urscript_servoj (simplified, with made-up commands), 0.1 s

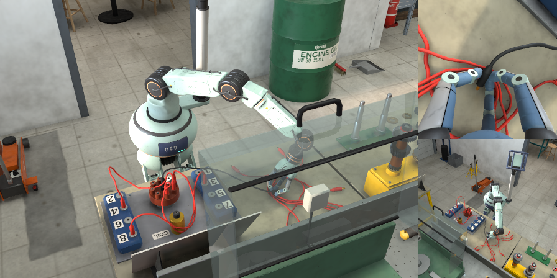R joints -37 65 55 -29 74 -132, 514 289 26, 3 -47 -88, -100 -5 0, 8, tips 0 -18 146, 7 6 141, -3 7 142. Torso joints 282. Base. Camera 1617 -423 1280, -74 29 -60, 38 92 -3
servoj([-0.6489, 1.1293, 0.9528, -0.5009, 1.2938, -2.3078])
rq_move(241)
set_thumb([0.000, -0.018, 0.146])
set_index([0.007, 0.006, 0.141])
set_middle([-0.003, 0.007, 0.142])
set_torso([0.282])
set_base([0.000, 0.000, 0.0000])

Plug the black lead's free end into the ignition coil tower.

servoj([-0.6504, 1.1030, 0.9673, -0.4988, 1.3046, -2.3124])
rq_move(233)
set_thumb([0.000, 0.008, 0.131])
set_index([-0.013, -0.007, 0.126])
set_middle([0.017, -0.009, 0.124])
